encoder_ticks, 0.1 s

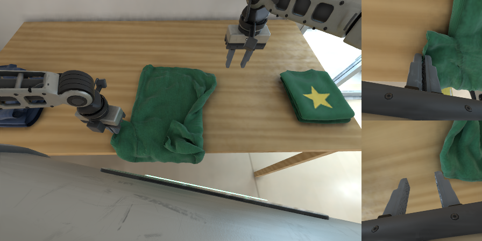R joints 85 15 -96 59 -90 81 34, 559 -94 122, 0 0 -100, -19 98 0, 42. L joints 53 74 -88 132 58 -72 64, 272 270 34, 1 0 -100, 2 -100 0, 3. Torso joints 447. Base. Head 11 62. Camera 104 13 501, 46 9 -88, 19 -98 0
3017,2217,955,2720,1020,2972,2432,42,2651,2889,1042,3549,2711,1224,2775,3,447,0,0,2048,2173,2753

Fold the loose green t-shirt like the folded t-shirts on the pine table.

3017,2217,955,2719,1020,2972,2431,42,2680,2901,1071,3606,2748,1155,2814,0,447,0,0,2048,2172,2753
